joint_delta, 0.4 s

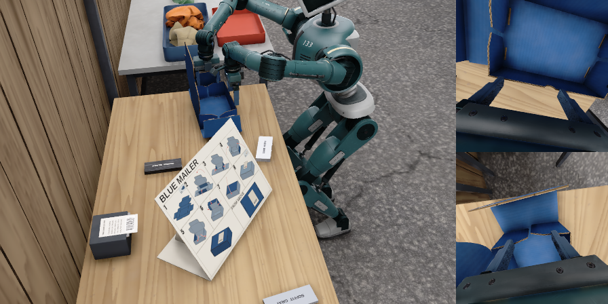R joints 115 26 -120 86 -65 74 -41, 509 -132 86, 1 0 -100, -100 -3 -1, 75. L joints 110 18 -105 98 -73 79 -102, 424 24 90, 2 0 -100, 3 -100 0, 109. Torso joints 256. Base. Camera 698 1654 1086, -11 -78 -62, -98 18 -5

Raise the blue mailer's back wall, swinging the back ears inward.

R487495497488497495490489 L488491489489496498497501 T498 B500500500
